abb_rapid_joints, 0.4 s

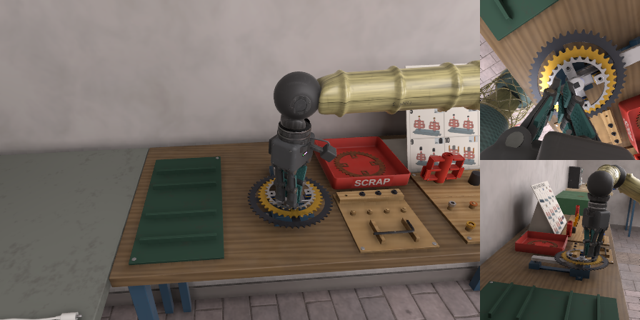R joints 118 32 79 109 113 87 -141, 646 -11 95, 1 0 -100, 58 -82 0, 8. Torso joints 431. Camera 119 229 558, 81 -20 -55, -25 -97 -2
MoveAbsJ [117.7,31.7,79.5,108.9,113.1,86.6,-141.0], vmax, fine, tool0;
g_MoveTo 7.8;
Set_torso [431.0];

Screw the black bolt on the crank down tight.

MoveAbsJ [122.6,31.7,73.2,108.9,116.4,82.8,-97.1], vmax, fine, tool0;
g_MoveTo 0.0;
